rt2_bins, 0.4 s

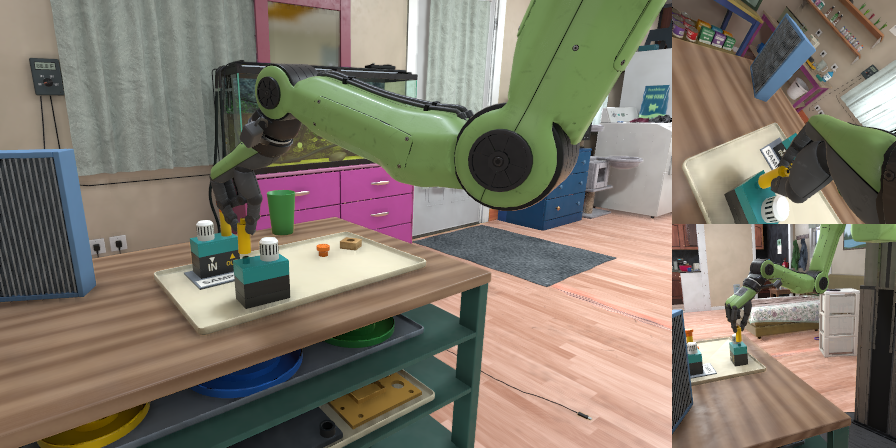R 581 -195 134, 6 -16 -99, 99 12 4, 5, tips 16 32 124, 16 59 126, 7 45 63, -10 43 55. Base. Camera 83 224 302, 58 -77 -26, -80 -60 -1

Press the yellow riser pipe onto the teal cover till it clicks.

0 128 129 122 128 126 128 255 128 128 128 128 128 128 128 128 128 128 128 128 128 128 128
